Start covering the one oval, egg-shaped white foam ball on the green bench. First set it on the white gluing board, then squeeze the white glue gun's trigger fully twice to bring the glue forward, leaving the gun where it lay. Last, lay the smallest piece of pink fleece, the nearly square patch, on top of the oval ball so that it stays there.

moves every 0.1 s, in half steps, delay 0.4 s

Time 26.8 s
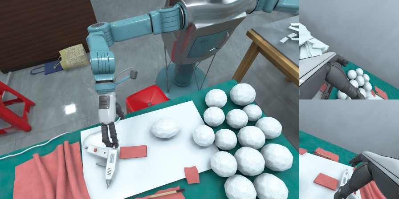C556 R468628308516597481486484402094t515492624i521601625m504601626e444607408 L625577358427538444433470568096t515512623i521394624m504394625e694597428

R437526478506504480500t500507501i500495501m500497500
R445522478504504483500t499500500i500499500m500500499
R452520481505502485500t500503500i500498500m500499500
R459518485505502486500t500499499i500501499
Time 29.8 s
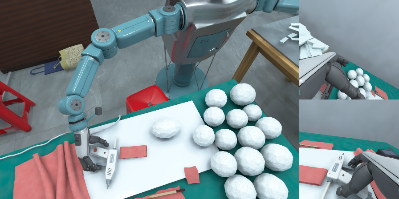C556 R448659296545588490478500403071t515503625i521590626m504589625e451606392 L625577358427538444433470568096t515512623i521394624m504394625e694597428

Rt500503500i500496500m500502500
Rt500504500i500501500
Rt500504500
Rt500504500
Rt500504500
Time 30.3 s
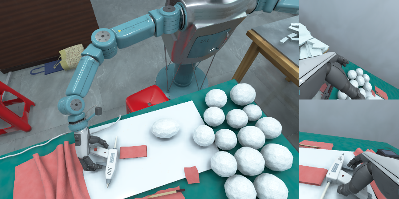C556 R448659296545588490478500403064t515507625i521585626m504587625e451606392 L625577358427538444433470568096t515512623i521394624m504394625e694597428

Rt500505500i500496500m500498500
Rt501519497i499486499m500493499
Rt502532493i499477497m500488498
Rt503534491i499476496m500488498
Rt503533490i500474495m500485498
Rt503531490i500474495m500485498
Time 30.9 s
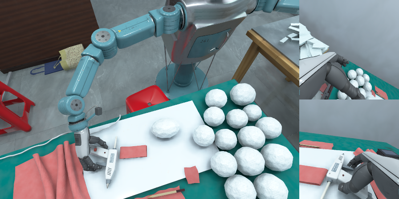C556 R448660296545589490478500403059t515513625i521586626m504587625e451606392 L625577358427538444433470568096t515512623i521394624m504394625e694597428

Ri499474494
Rt503533489
hold
Rt502518496i500488498m500494499
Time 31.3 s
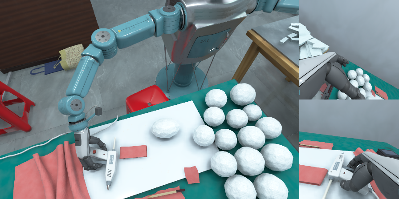C556 R448660296545589490478500403044t515521624i521579625m504581625e451606392 L625577358427538444433470568096t515512623i521394624m504394625e694597428

Rt501500500i501500500m501500500
Rt500499500i501501500m500501500
Rt500499500i500501500m500501500
Ri500499500m500500499
Rt500503500i500499500m500501500
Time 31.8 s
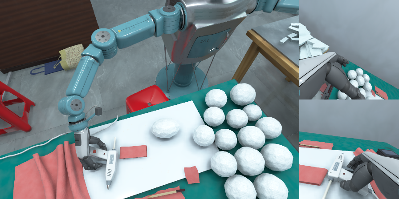C556 R448660296545589490478500403044t515520624i521578625m504579625e451606392 L625577358427538444433470568096t515512623i521394624m504394625e694597428

Rt500495500i500505500m500506500
Rt500492499i500508500m500509500
Ri500507500
Rt500497500i500502500m500502500
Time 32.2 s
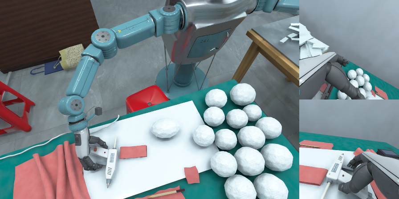C556 R448659296545588490478500403056t515512625i521583625m504584625e451606392 L625577358427538444433470568096t515512623i521394624m504394625e694597428

Ri500497500m500497500
Rt500501500m500495500
Ri500497500m500496500
hold
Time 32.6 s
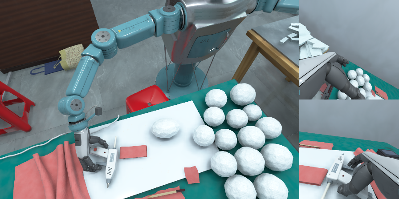C556 R448659296545588490478500403071t515506624i521591626m504592625e451606392 L625577358427538444433470568096t515512623i521394624m504394625e694597428

hold
Rt500506500i500495500m500495500
hold
Ri500495500m500495500
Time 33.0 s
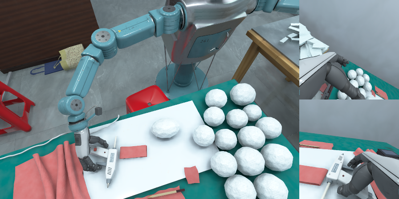C556 R448660296545588490478500403067t515506624i521587625m504588625e451606392 L625577358427538444433470568096t515512623i521394624m504394625e694597428

Rt501500500i499500500m500499500
Rt501514499i500492499m500496499
Rt502528496i499483498m500491498
Rt503538491i500476496m500487497
Rt502533492
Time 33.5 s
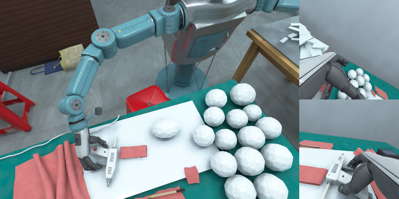C556 R448660296545588490478500403059t515510624i521584626m504584625e451606392 L625577358427538444433470568096t515512623i521394624m504394625e694597428

Rt503532490i499475494m500484497
Ri499474494
Rt503533490
Rt503534489
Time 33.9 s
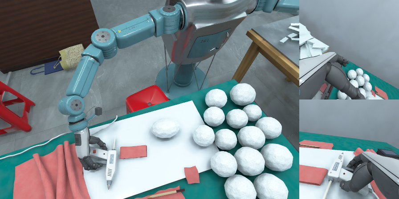C556 R448660296545589490478500403044t515520624i521578625m504580624e451606392 L625577358427538444433470568096t515512623i521394624m504394625e694597428

hold
Rt502525494i500483497m501490498
Rt500508499i500495500m500497500
Rt500499500i500501500m500501500
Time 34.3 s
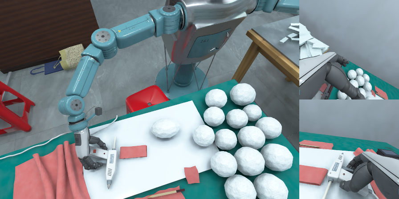C556 R448660296545588490478500403043t515519624i521576625m503578625e451606392 L625577358427538444433470568096t515512623i521394624m504394625e694597428

Rt500499500i500501500
Rt500501499i500500499m500500499
Rt500503500i500499500m500500499
Rt500498500i500503500m500504500
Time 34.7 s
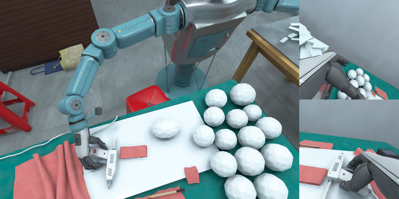C556 R448659296545588490478500403047t515517625i521578626m504579626e451606392 L625577358427538444433470568096t515512623i521394624m504394625e694597428

Rt501493500i500509500m500510500
Rt501487499i500515499m500516499
Rt500489500i500512500m500511500
Rt500495500i500503500m500503500
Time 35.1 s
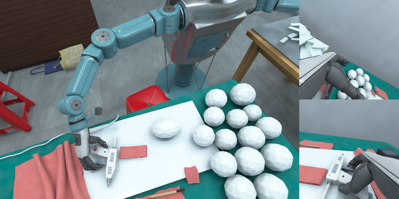C556 R448659296545588490478500403058t515510624i521583625m504583625e451606392 L625577358427538444433470568096t515512623i521394624m504394625e694597428

Rt500501500i500497500m501496500
Rt500502500
hold
hold
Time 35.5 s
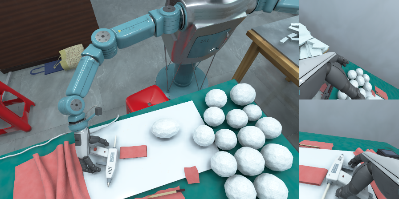C556 R448660296545588490478500403084t515498624i521597625m504598625e451606392 L625577358427538444433470568096t515512623i521394624m504394625e694597428

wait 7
R498496500
R492480502
R486460503
R487438505
R499426504500504500500
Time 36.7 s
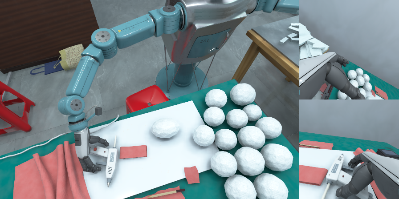C556 R448660296545588490478500403078t515500624i521593625m504593625e451606392 L625577358427538444433470568096t515512623i521394624m504394625e694597428

R535426500502516500500
R571432495502528501500
R593442492500534502500e491506521
R602456490500536500500
